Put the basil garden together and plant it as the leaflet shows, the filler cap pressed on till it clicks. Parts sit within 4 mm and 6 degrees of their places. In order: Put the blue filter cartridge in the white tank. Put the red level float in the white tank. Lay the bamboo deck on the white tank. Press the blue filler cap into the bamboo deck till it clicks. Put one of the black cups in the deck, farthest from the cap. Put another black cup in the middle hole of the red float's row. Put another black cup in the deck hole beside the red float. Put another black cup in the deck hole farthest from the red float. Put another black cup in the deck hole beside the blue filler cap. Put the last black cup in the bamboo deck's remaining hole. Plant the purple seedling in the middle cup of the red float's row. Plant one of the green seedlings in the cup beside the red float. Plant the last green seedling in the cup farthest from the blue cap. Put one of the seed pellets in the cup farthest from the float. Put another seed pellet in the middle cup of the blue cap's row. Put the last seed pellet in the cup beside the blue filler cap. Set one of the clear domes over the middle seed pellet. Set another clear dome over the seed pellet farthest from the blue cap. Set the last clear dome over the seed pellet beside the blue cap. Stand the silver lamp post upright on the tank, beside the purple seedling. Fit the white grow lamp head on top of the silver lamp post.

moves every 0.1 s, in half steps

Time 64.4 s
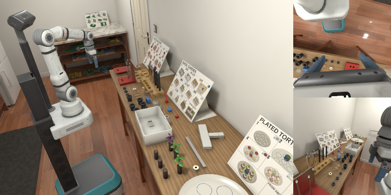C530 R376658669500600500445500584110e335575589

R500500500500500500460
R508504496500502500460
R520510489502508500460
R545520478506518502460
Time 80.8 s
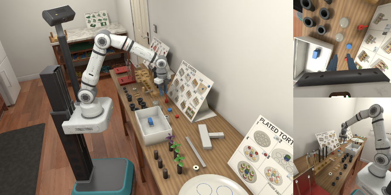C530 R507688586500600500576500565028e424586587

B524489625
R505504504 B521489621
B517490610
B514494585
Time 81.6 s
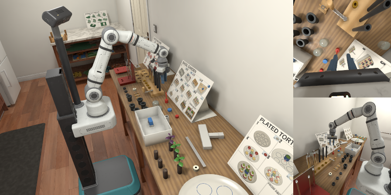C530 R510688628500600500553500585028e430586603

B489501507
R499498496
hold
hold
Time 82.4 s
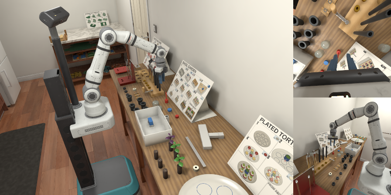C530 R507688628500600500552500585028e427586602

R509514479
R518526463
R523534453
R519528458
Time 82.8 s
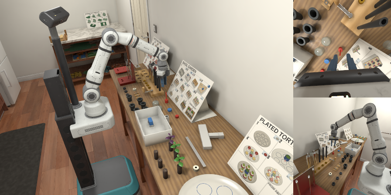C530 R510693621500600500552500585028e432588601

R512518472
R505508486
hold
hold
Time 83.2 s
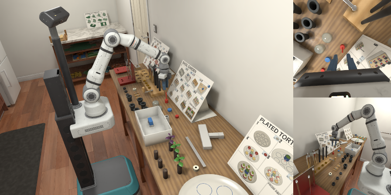C530 R512695617500600500552500585028e433589599

hold
hold
R500514500500502500500
R500526502
R502538501
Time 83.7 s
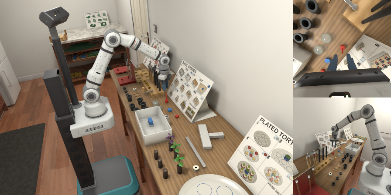C530 R512698617500600500553500585028e435589600

R502542501
R500542500
R500536500
R500524500
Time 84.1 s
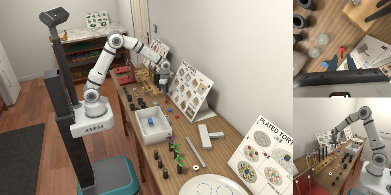C530 R512707617500600500553500585028e439592601

R500514500
hold
hold
R500500500500500500472
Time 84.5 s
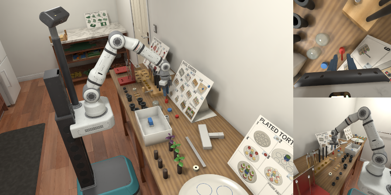C530 R512709617500600500553500585028e440593601

hold
hold
hold
hold
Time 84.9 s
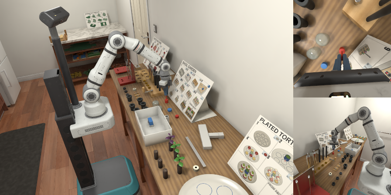C530 R512709617500600500553500585006e440593601

hold
hold
hold
R500480500
R499462496
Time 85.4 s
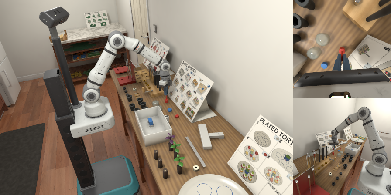C530 R513708617500600500553500585005e439592601

R497454480
R493456456
R489456424
R487454398
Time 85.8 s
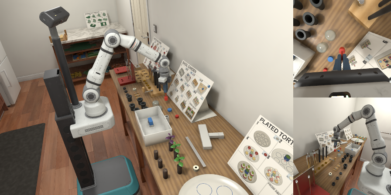C530 R511698608500600500553500585005e433588596

R486454386
R484458385
R484460386
R486458384
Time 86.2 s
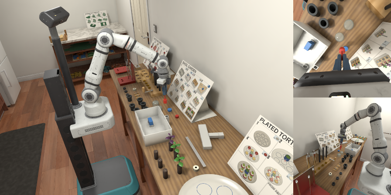C530 R508688583500600501553499585005e426584587

R486458384
R486460384
R486460386
R486458386
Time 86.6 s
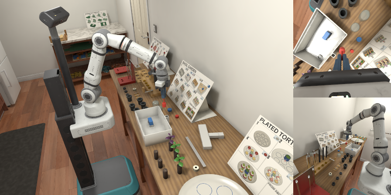C530 R506679558500600501553499585005e422583579

R486458384
R486460384
R485470382
R486488386
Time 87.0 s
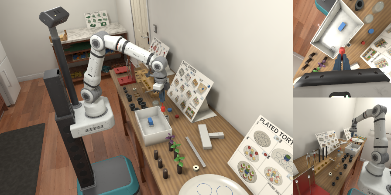C530 R503671532501600501553499585005e422584570

R489530404
R492574428
R497600462498500500500
R499604488
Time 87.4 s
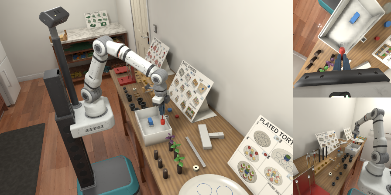C530 R501684516500600501553499585005e427589561

R500582500
R500552502
R500524502
R499508502
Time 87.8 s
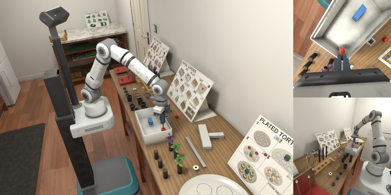C530 R501697516500600500553500585005e431592559

hold
hold
hold
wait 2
R501510498
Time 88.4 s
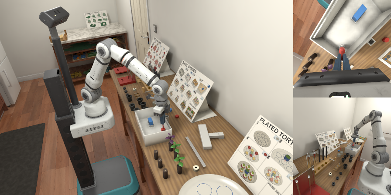C530 R501697516500600500553500585005e431592559

R503522497
R503530497
R501530498
R500522498
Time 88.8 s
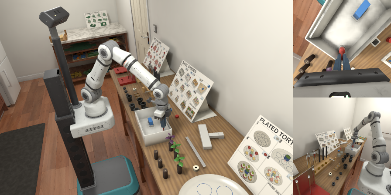C530 R501703516500600500553500585005e434594557

R500512498
R500506500
hold
hold
hold
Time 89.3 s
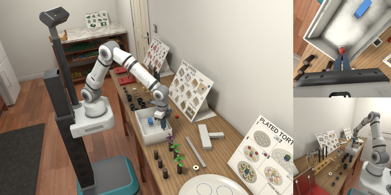C530 R501704515500600500553500585005e434595557

R500504500
R500510500
R500512500
R500510500500500500511
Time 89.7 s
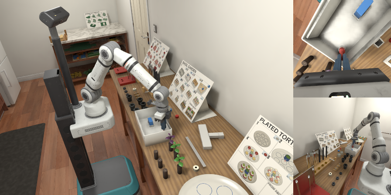C530 R502706515500600500553500585005e435596556

R500506500
hold
hold
hold
hold
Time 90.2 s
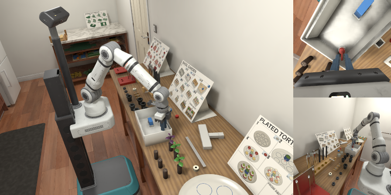C530 R502707515500600500553500585016e436596556

R498488500
R498478500
R500466500
R499460504
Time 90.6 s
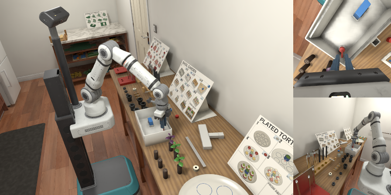C530 R501702516500600500553500585016e434594557

R493460522
R485466549500502500518
R477476582500506500500
R469482609500508500500
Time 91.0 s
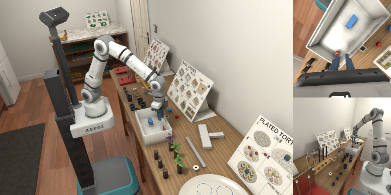C530 R498695529500600500555500583024e428589564

R466486620500508500500
R464488622500508500500
R466490622502508501500
R466490622502510501500
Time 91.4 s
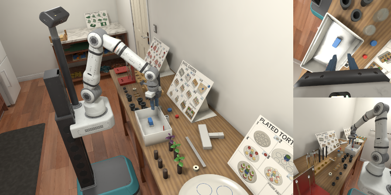C530 R490692555500600500560500580034e417582577

R466490620500510500500
R464490622500510500500
R466488622502512500500
R468490621502512501500
